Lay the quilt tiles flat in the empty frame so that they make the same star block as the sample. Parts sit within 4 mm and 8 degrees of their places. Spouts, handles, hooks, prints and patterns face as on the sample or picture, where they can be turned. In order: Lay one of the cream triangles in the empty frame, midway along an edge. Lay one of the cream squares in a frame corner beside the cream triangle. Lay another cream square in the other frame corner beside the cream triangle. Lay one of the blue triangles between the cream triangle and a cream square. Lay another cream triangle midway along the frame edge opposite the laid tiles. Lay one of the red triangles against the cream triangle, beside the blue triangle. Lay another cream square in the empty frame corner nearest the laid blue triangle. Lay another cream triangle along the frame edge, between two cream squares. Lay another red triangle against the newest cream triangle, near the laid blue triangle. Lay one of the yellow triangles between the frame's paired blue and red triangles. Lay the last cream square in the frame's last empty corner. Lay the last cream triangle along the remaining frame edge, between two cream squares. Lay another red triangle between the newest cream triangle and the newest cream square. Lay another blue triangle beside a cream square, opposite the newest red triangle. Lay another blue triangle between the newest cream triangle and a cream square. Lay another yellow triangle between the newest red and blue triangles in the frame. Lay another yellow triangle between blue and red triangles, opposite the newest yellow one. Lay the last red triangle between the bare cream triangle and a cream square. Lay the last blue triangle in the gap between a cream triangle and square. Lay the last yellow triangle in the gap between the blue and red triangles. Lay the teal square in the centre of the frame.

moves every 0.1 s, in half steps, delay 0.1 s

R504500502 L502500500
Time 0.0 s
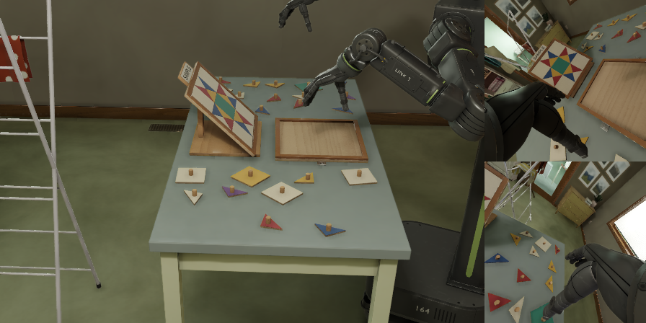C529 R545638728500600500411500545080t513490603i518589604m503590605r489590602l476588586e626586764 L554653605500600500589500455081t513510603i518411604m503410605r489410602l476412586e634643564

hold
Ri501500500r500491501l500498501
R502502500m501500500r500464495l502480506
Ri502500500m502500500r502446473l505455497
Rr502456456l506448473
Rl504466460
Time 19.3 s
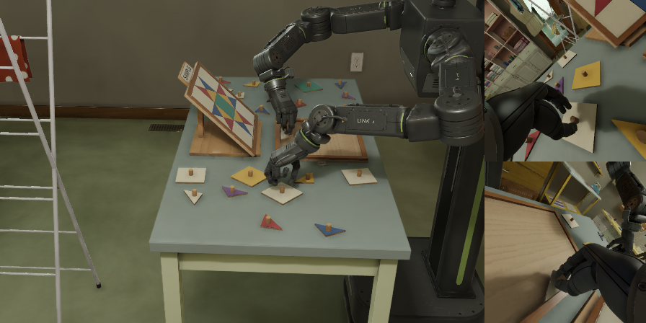C529 R533690645499600501547501412005t512528605i520545606m505548605r492534553l482534548e562635724 L525690570500600500600500495025t512479604i520443606m505442605r492466556l482467551e613631533

hold
hold
R502504504 L502510500t500495500i500506500m500505500
R504508504 L504518498
R504512504 L504526500t500495500i500506500m500505500
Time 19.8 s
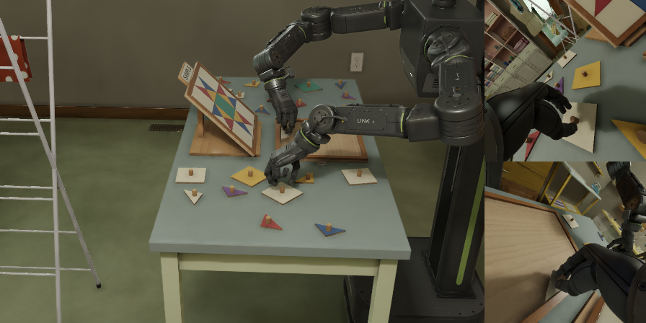C529 R533690645499600501547501412005t512528605i520545606m505548605r492534553l482534548e562635724 L525691570500600500600500495020t512478604i520445606m505444605r492466556l482467551e613631533

R502514504 L504526500t500496500i500506500m500505500
R500514504 L502520502t500496500i500506500m500505500
R498510502 L502512502t500496500i500507500m500505500
R496508502 L502506502t500496500i500507499m500505500
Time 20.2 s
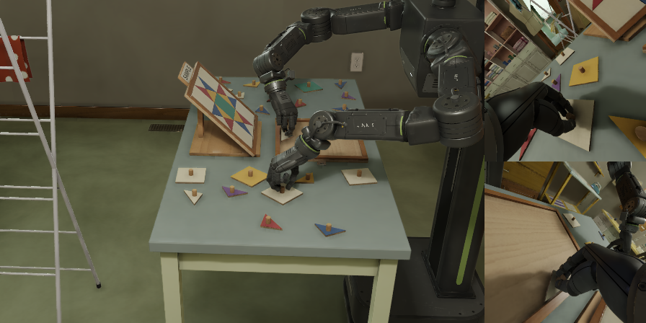C529 R534692645500600501547501412005t512528605i520545606m505548605r492534553l482534548e562636724 L525694570500600500600500495010t512473604i520451606m505450605r492466556l482467551e612632533

Lt500501500
R498504502 Lt500498499i499502499m500501499r500500499l501500499
R500504502 Lr500500498l501499498
Lt501496499
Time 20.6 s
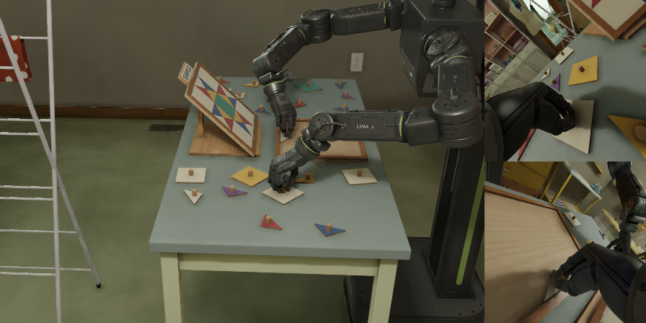C529 R533693645500600501547501412005t512528605i520545606m505548605r492534553l482534548e562637724 L525695570500600500600500495006t512473605i520456606m505453605r492466555l482467550e612632533

Lr500500498
hold
hold
hold
hold
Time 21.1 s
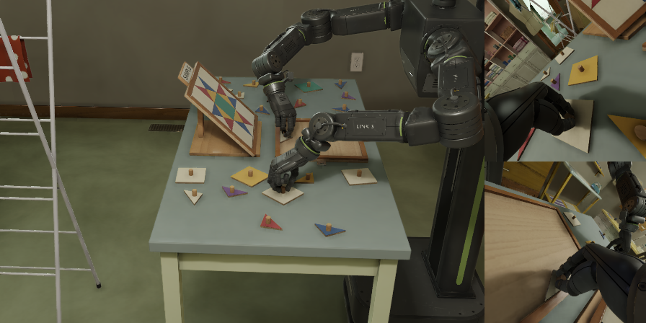C529 R533693645499600501547501412005t512528605i520545606m505548605r492534553l482534548e562637724 L525695570500600500600500495006t513472604i520455606m505452605r492466553l482467549e612632533

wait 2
R502504502t500502500i500499500m500499500 L502496502
Rt500499500i500499500m500499500 L502492502
Ri500501500m500501500 L502476502
Rt500498500i500502500m500502500 L502462504
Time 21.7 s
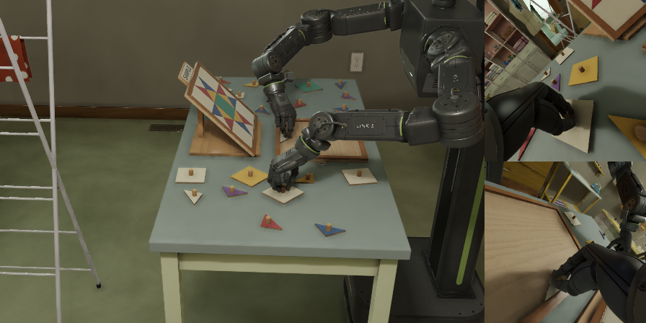C529 R533693646499600501547501412007t512527605i520545606m505548606r492534553l482534548e562637724 L525694570500600500600500495006t513472604i520455606m505452605r492466553l482467549e612632533

R502500502t500498500i500506501m500503500 L504448510500504500500
R502494502t500497500i500506500m500503500 L506446520500508500500
R502478502t500493500i501516499m500508500r500500501l500500501 L508460534500514500500
R500464504500502500500i500514500 L510476544500518500500
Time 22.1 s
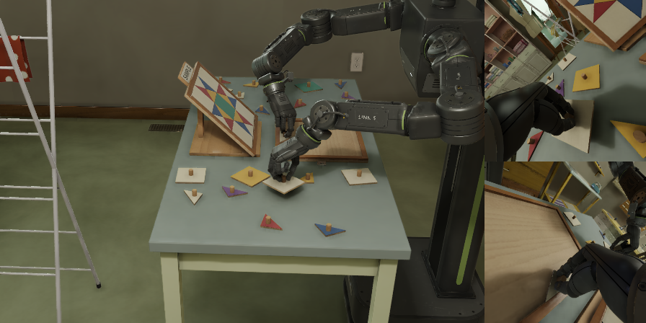C529 R533692646499600501547501412014t512524605i520549607m505553606r492534553l482534548e562637724 L525686572500600500600500492006t513472604i520455606m505452605r492466553l482467549e613630533

R492454518500510500500t500497500i500509498r500500502e498468520 L513490556500522500500
R482452536500520500500l500500501e502466538 L515498564500524500500
R467458564500534500500e509468560 L517500568500526500500
R453464589498546500500e519470582 L519500570500528500500
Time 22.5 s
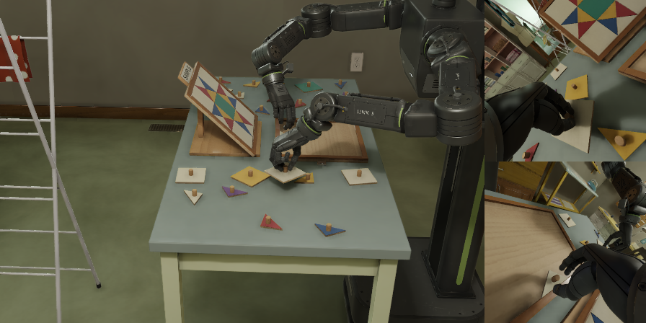C529 R530685650499600501539501408025t512520605i520558605m505558606r492534555l481533549e562632729 L527685581500600500598500479006t513472604i520455606m505452605r492466553l482467549e611631533

R441470613498558500500 L519500570500528500500
R433474627498566500500 L519500572500528500500
R428478637500572500500 L517500570500528500500
R424480639500574500500e539474586 L517500570500528500500e472512510
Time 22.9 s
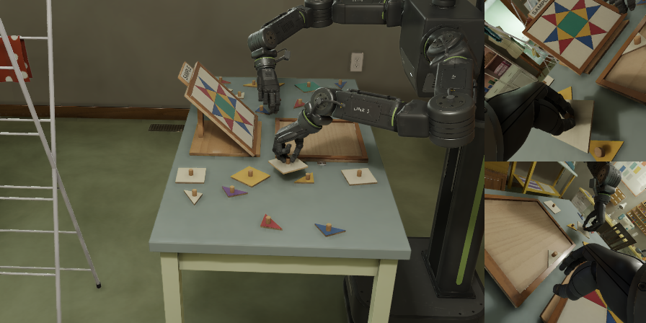C529 R520680668500600500506500400025t512520605i520558605m505558606r492534555l481533549e567628744 L530685592500600500593500465006t513472604i520455606m505452605r492466553l482467549e608633534

R424486641500576500500e539474576 L517500570500528500500e468510512
R426490641500576500500 L517502570500530500500
R426496643500576502500 L517502570500530500500
R424502641500574502500 L519502570500528500500
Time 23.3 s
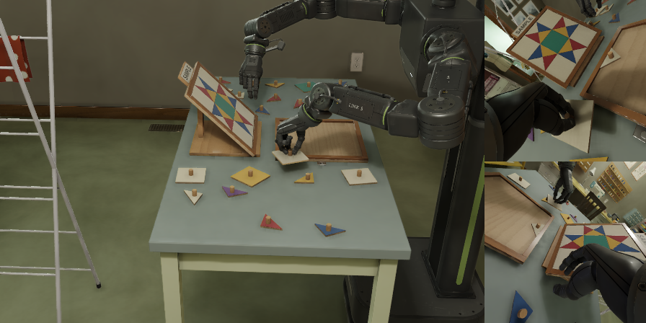C529 R509679688500600500470500405025t512520605i520558605m505558606r492534555l481533549e572626753 L532685601500600500588500452006t513472604i520455606m505452605r492466553l482467549e605634536

R424508641500574502500e522488534 L517500570500528500500
R424512641500574500500 L517500570502528500500
R424518641500576500500 L517500570502528500500
R426524641500576500500 L519502568500528500500
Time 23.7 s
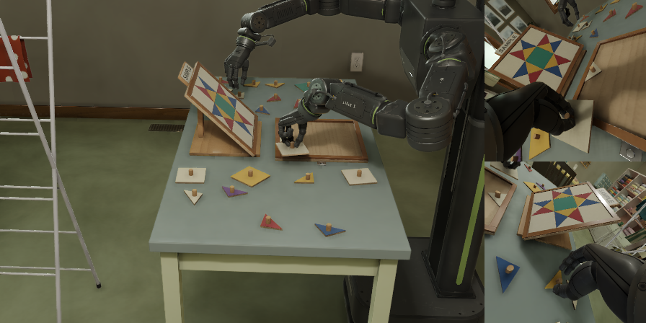C529 R496680713501600500431500428025t512520605i520558605m505558606r492534555l481533549e577624761 L535685614500600500578500437006t513472604i520455606m505452605r492466553l482467549e598638539

R429526631502572502500 L517502566500526500500
R437530619502566502500 L515502560500526500500
R447534597502556502500 L513508548500522500500t499497499i500501499l500500499
R459538574502544500500 L510516536500516500500
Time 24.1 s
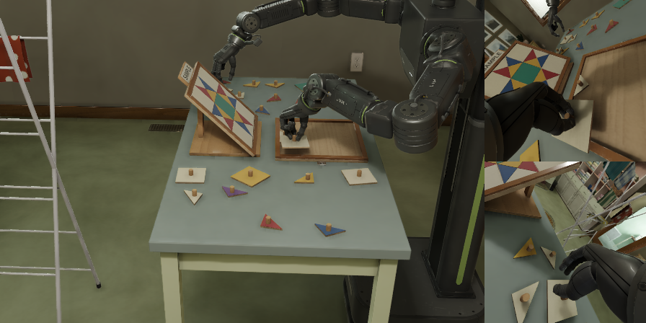C529 R485684732500600499409500458025t512520605i520558605m505558606r492534555l481533549e576626760 L537685623500600500568500427006t512472604i520455606m505452605r492466553l482467548e592641543

R473536550502530500500 L508524524502512500500
R486532528502518500500 L506528514
R494524512 L504524508
R500516506500504502500e492502492 L502518504
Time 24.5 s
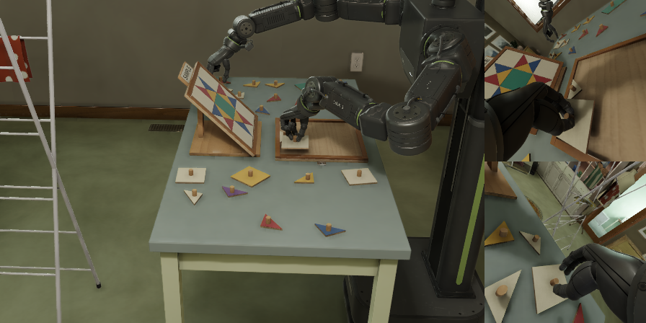C529 R481689739501600500404501471025t512520605i520558605m505558606r492534555l481533549e575629757 L538689627500600500565500424006t512471604i520455605m505451605r492466553l482467548e591643545

R502510500
R502506500 L502506500t501498500i500501500m500502499
hold
hold
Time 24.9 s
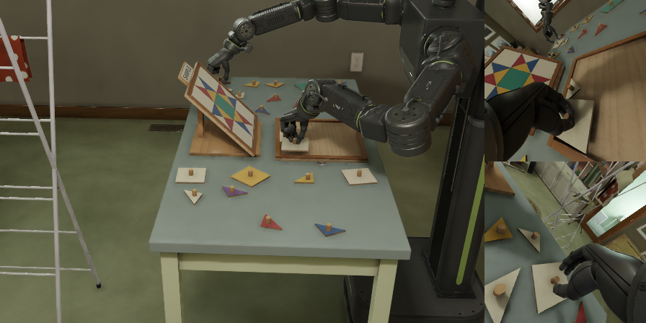C529 R481690739500600500404500471025t512520605i520558605m505558606r492534555l481533549e575628757 L538690627500600500564500424006t512472604i520454605m505451605r492466553l482467548e591644545

hold
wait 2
R502500498
R504500496 L502502498
hold
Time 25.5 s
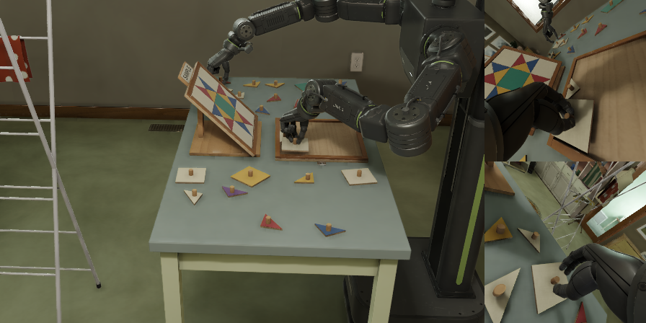C529 R481691739500600500404500471025t512520605i520558605m505558606r492534555l481533549e574628757 L538690627500600500564500424006t512472604i520455606m505452605r492466553l482467548e591643545

hold
R502500500
hold
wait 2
R502510500t500507500i500495500m500494500l501499501 L502504500498498500500
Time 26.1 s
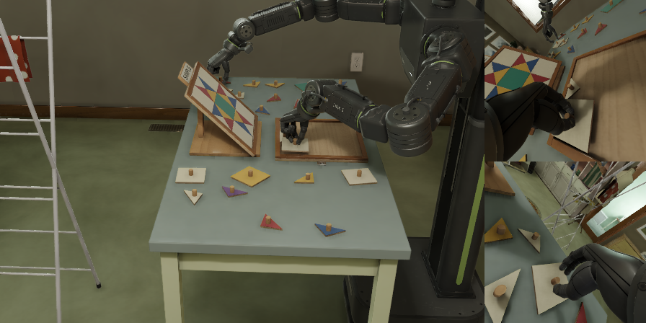C529 R481690739500600500404500471025t512520605i520558605m505558606r492534555l481533549e574628757 L538690626500600500564500424006t512472604i520455606m505452605r492466553l482467548e591643545

R502518500 L502508498498496500500
R502524500t500507500i500495500m500494500 L502514498
R502524500t500506500i500495500m500494500 L502516498
R502518500t500506500i500495500m500494500 L498514498
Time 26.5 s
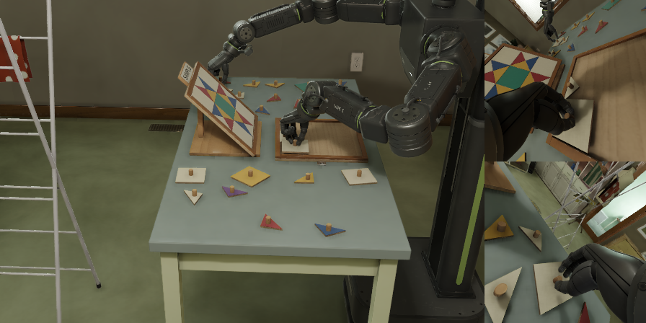C529 R481693739500600499404500471011t512528605i520552605m505551606r492534555l482533550e574630756 L538692626500600500566499425006t512472604i520455606m505452605r492466553l482467548e591644545

R502512500t500506500i500495500m500494500 L496510496
Rt500501499i500494500m500499499 L494506496
Rt501505498i500498499m500497498 L496504496
Rr500500499l500500499 L498504498
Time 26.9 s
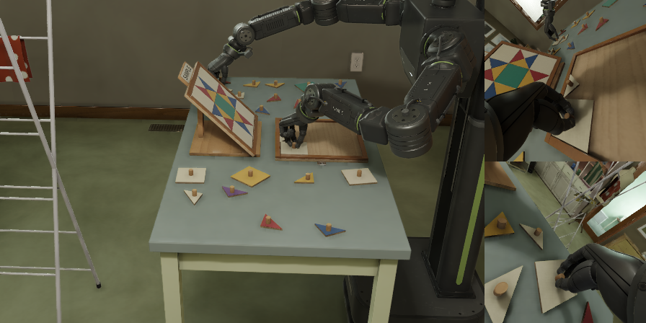C529 R481695739500600499404500471006t512530605i520548606m505548606r492534555l482533550e574631756 L537693626500600499566499425006t512472604i520455606m505452605r492466553l482467548e591644545

Rr500500498l500500498
Rm500498500 L500504500
hold
hold
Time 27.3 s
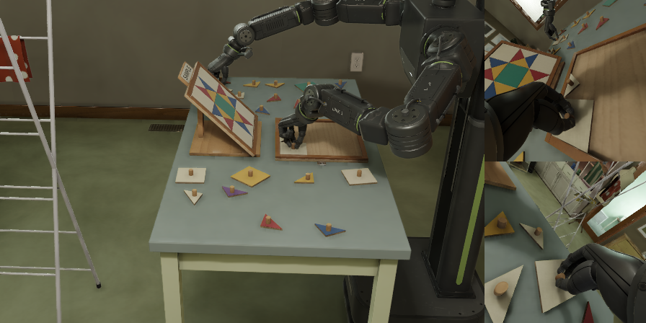C529 R481695739500600500404500471005t513530605i520549605m505547606r492534554l482533548e574631756 L536693625500600499566499425006t512472604i520455606m505452605r492466553l482467548e591645545

L502502500
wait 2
R502498500 Lt501499500m500501500
R502492500 L502504500t500501500i500501500m500501500
R502476500 Li500499500m500499500
R506460498 Lt500502500i500498500m500498500
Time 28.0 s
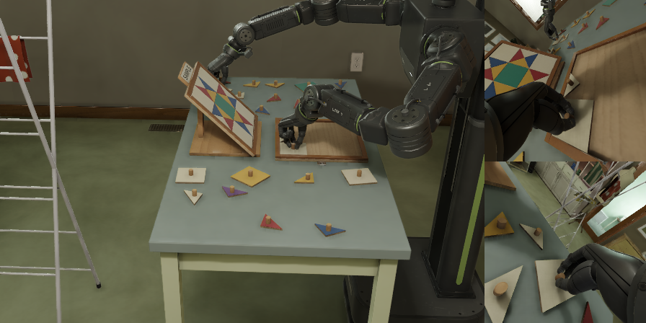C529 R481694739500600500404500471005t513530605i520550605m505548606r492534554l482533548e574631756 L536693625500600499566499425007t513472605i520455606m505452605r492466553l482467548e591645545

R516450486500498500500 L502500500t500502500i500497500m500497500
R530446472500496500500 L502494500t500503500i500496500m500496500
R549460453500492500500 L502478500t500507500i500489500m500492500r500500501l500500501
R567476437500490500500e528458536 L500464498500498502500t500505500r500500502e496490500
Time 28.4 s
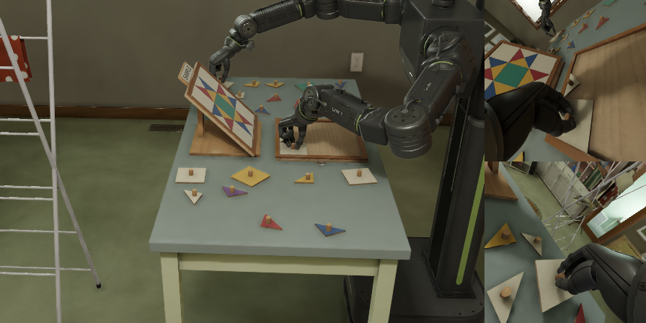C529 R484686736500600500405500470005t513531605i520550605m505548606r492534554l482533548e577625760 L536692625500600499566499425016t512476605i520449606m505447605r492466553l482467548e591644545

R583492421500486500500e530460534 L488458486500490502500e498478494
R593498407500484500500 L470462470500478500500l500500501
R599502399500482498500 L443476447500462500500r500500501
R601502395498482498500 L419488427500446500500
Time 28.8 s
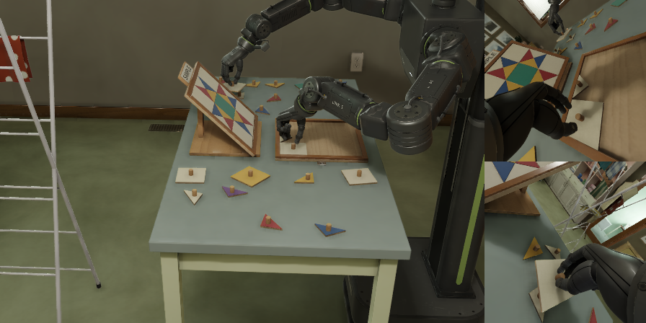C529 R497685722499600500407499462005t513531605i520550605m505548606r492534554l482533548e582619766 L532686622500600500573500431025t512479605i520442606m505442605r492466555l482467549e591641544

R601502393498482498500 L399496407500432500500
R599502389498482498500 L385500395500422500500
R597502387500482498500e492490490 L375500387500416502500
R595502387500482500500e486492484 L371502383500412502500
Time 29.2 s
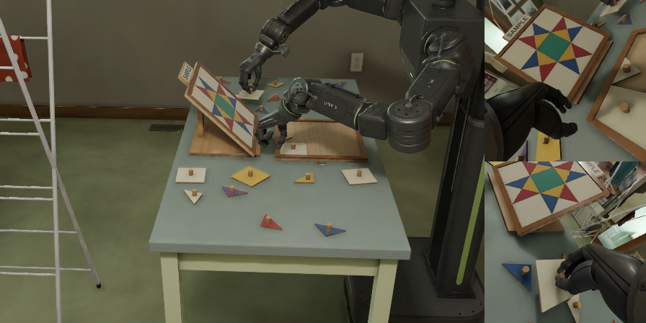C529 R512685705500600500411500454005t513531605i520550605m505548606r492534554l482533548e583617767 L515686607501600500593499464025t512480605i520442606m505442605r492466555l482467549e590641545

R593502385500482500500e480492478 L371502381498412502500
R591502385500482500500 L371502381498412502500
R589502383498482498500 L371502381498412502500
R585502383498482498500 L373502383498412502500e425498571
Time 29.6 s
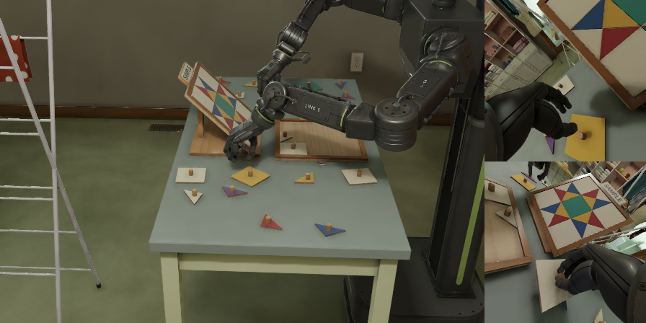C529 R524685689499600501416500446005t513531605i520550605m505548606r492534554l482533548e580617764 L497686590501600501600499505025t512480605i520442606m505442605r492466555l482467549e585642549

R577502387500482498500 L381502389498416502500
R569502397500484500500 L391502399498422502500
R555508413500486500500 L411508419498434502500
R543516434498490500500 L433516437498446502500
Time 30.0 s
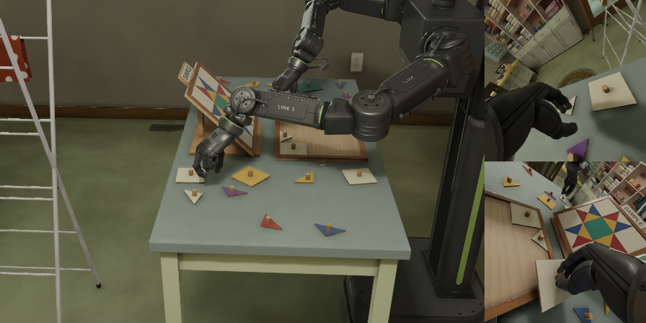C529 R536685671500600501421501439005t513531605i520550605m505548606r492534554l482533548e574618756 L477686573500600502588499548025t512480605i520442606m505442605r492466555l482467549e573642561

R530524456 L458522460496462502500
R520528476498496500500e488514480 L478522476
R510524488 L490518490498488502500
R506518496500498500500 L498514496
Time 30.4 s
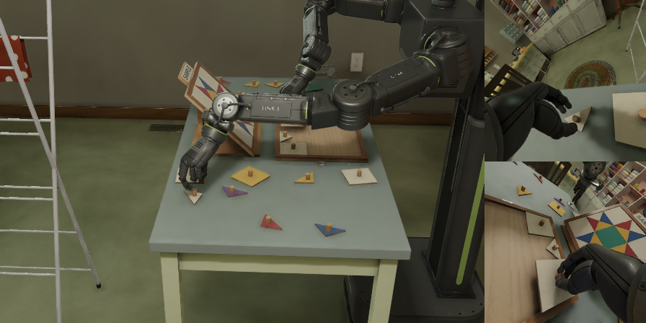C529 R540689664500600500423500436005t513531605i520550605m505548606r492534554l482533548e570621750 L470689566500600501576500565025t512480605i520442606m505442605r492466555l482467549e564641574

L500510500
R502506502 L502506500498500500500
hold
hold
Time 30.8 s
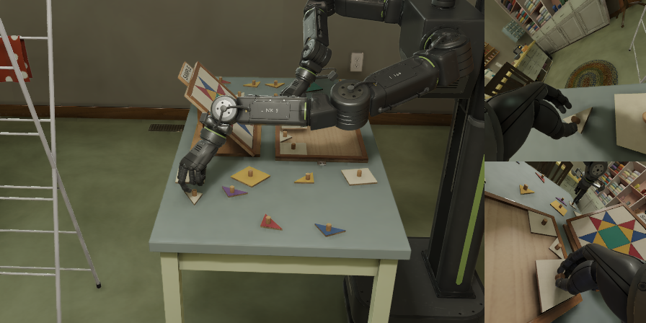C529 R540690664500600500424500436005t513531605i520550605m505548606r492534554l482533548e570622750 L469690566500600500575500566025t512480605i520442606m505442605r492466555l482467549e564641575

hold
hold
hold
R502502502 L504500504
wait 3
R500504502500498500500
R500508502
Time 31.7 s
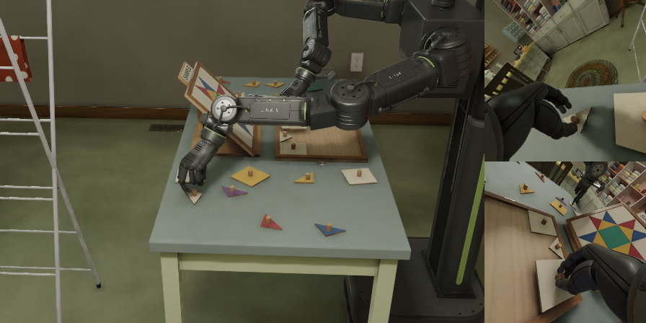C529 R540690664500600500424500436005t513531605i520550605m505548606r492534554l482533548e570622750 L470690566500600500576500566025t512480605i520442606m505442605r492466555l482467549e564642575

R500512502
R502514502500498500500
R500514504
R496510506
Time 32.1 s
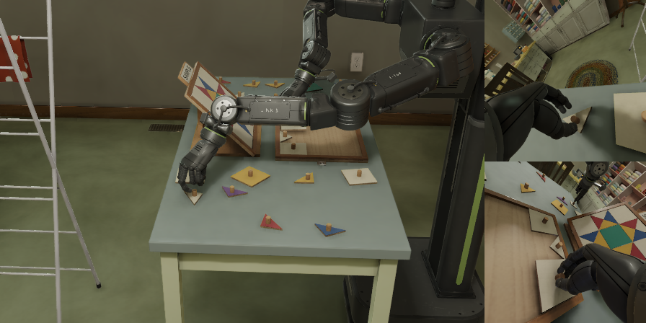C529 R540691664500600500424501435005t513531605i520550605m505548606r492534554l482533548e570623750 L470690566500600500576500566025t512480605i520442606m505442605r492466555l482467549e564642575

R494508506 L504498502
R494504506
R498504504
R500504502
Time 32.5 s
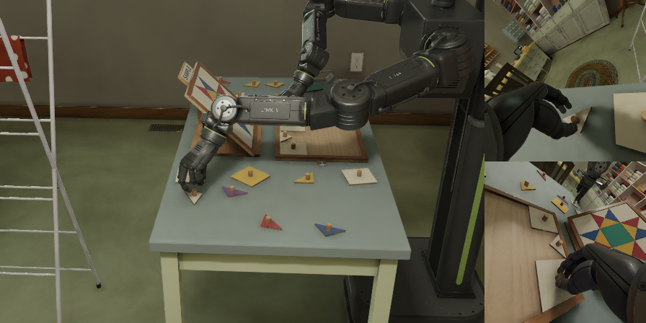C529 R539693665500600500424501434005t513531605i520550605m505547606r492534554l482533548e570623750 L470690566500600500576500566025t512480605i520442606m505442605r492466555l482467549e564642575

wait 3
R502504502t500502500i500499500m500499500
Rt499500500i500499500m500501500
Rt500499500i500501500
Rt500498500i500502500m500502500
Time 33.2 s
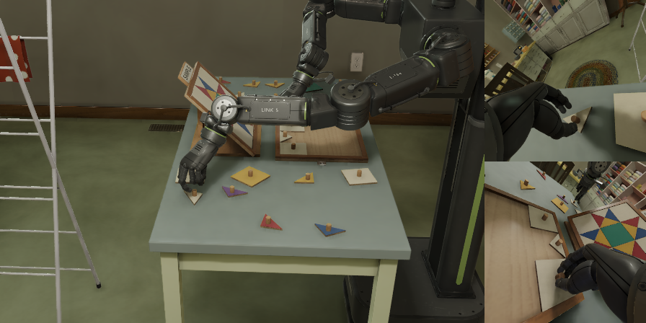C529 R539693665500600500424501434006t513530605i521550606m505548606r492534554l482533548e570624750 L470690566500600500576500566025t512480605i520442606m505442605r492466555l482467549e564642575

R502500502t500497500i500503500m500503500
R502494500t500497500i500503500m500503500
R502480500t500492500i500508500m500509500r500500501l500500501
R500466502i499506500
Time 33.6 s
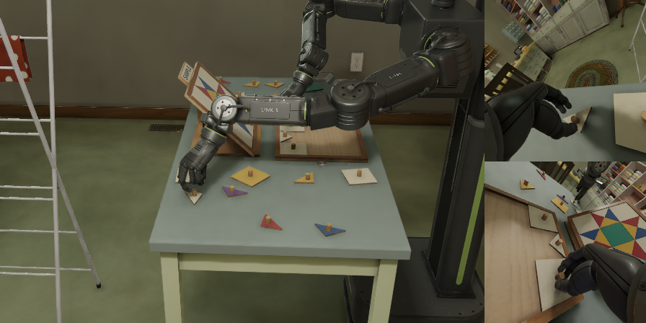C529 R539692665500600500424501434015t512526605i521555606m505552606r492534554l482533548e570623750 L470690566500600500576500566025t512480605i520442606m505442605r492466555l482467549e564642575

R492460516500502500500i499503500m500506500
R480464532500504500500m500502499r500500501l500500501
R467476556500506500500
R451488577500508500500e531478546
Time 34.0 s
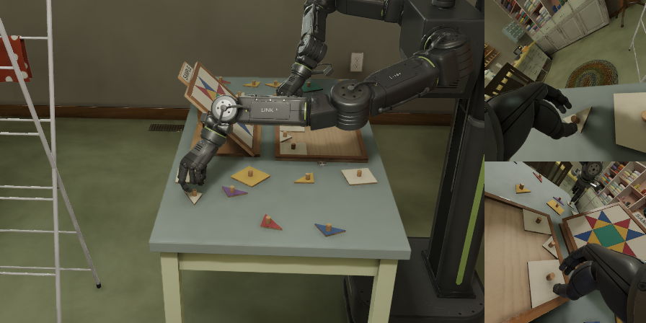C529 R536686669500600500423501436024t512521605i520558606m505558605r492533555l482533550e572619754 L470690566500600500576500566025t512480605i520442606m505442605r492466555l482467549e564642575

R437496597500512500500e535482548
R429500609500514502500e537486548
R429502611500514502500e537490546
R433502605500512502500e530492536
